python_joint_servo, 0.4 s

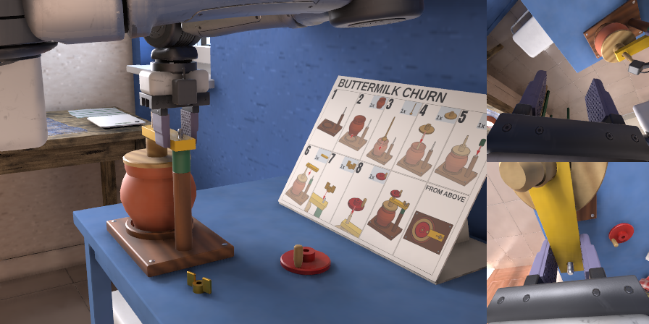R joints 94 13 -98 128 89 -82 24, 302 16 201, 0 0 -100, 100 1 0, 33. L joints 114 50 -89 114 112 -101 21, 435 225 406, 0 0 -100, -71 -71 0, 56. Torso joints 300. Camera -7 -741 373, 48 84 -25, 87 -49 0
right.servo_j([1.645, 0.228, -1.712, 2.240, 1.553, -1.427, 0.423])
right.gripper.move(0.033)
left.servo_j([1.982, 0.880, -1.546, 1.992, 1.954, -1.770, 0.368])
left.gripper.move(0.056)
torso.move(0.300)

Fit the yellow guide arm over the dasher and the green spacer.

right.servo_j([1.641, 0.227, -1.717, 2.240, 1.545, -1.425, 0.425])
right.gripper.move(0.047)
